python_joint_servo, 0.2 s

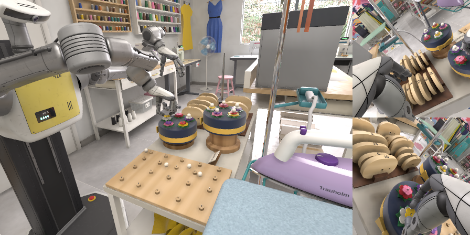R joints 109 6 -84 85 -112 71 -93, 473 273 125, 0 -1 -100, 93 37 0, 9, tips 17 33 123, 18 68 124, 7 48 73, -11 45 64. L joints -10 78 50 114 -94 96 -167, 402 502 270, 0 0 -100, -100 0 0, 104, tips 9 10 133, 25 -112 135, 6 -113 135, -11 -113 131. Torso joints 581. Base. Camera 831 -468 452, -36 85 -38, 93 37 -5
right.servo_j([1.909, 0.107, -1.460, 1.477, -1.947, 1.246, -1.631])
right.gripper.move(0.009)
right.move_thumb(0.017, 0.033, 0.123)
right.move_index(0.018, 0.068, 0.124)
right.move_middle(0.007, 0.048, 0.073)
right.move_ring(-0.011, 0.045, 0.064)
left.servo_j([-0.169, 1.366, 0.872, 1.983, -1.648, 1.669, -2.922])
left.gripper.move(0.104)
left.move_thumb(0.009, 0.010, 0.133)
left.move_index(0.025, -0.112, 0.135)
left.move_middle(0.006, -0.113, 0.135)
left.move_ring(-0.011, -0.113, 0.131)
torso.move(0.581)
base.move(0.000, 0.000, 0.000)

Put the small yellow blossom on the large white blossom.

right.servo_j([1.904, 0.105, -1.465, 1.477, -1.952, 1.242, -1.629])
right.gripper.move(0.000)
right.move_thumb(0.017, 0.037, 0.122)
right.move_index(0.019, 0.065, 0.123)
right.move_middle(0.007, 0.048, 0.072)
right.move_ring(-0.011, 0.044, 0.064)
